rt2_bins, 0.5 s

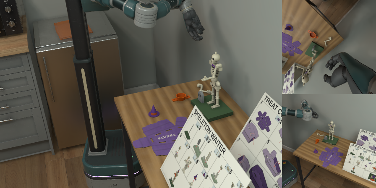R 539 -288 1119, 39 -89 -22, 10 28 -95, 21, tips 15 29 124, 23 65 126, 6 65 125, -10 40 66, -22 39 59. Base. Camera 355 -2112 1903, -6 86 -51, 100 2 -8

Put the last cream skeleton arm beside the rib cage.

0 128 128 128 128 128 128 64 128 96 127 122 159 127 128 113 89 128 128 128 128 128 128 128 128 128
